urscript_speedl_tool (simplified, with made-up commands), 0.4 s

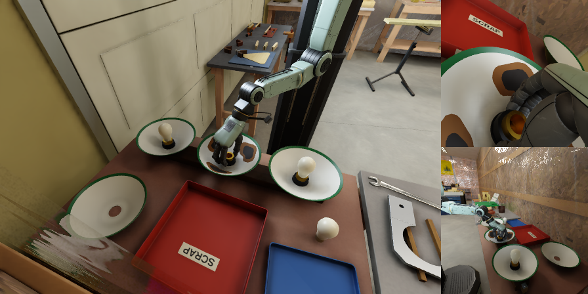R 30 584 557, -1 100 0, -74 0 -67, 44, tips 21 23 148, 31 86 150, 8 87 150, -13 52 67. Base. Camera 1460, 0 69 73, 100 1 0

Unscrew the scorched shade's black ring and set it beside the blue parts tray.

speedl(in_tool([0.001, 0.000, -0.001, 0.02, 0.00, -1.00]), a=5)
rq_move(190)
set_thumb([-0.003, -0.001, 0.002])
set_index([0.000, 0.000, 0.000])
set_middle([0.000, 0.000, 0.000])
set_ring([0.000, 0.000, 0.000])
set_base([0.000, 0.000, 0.000])
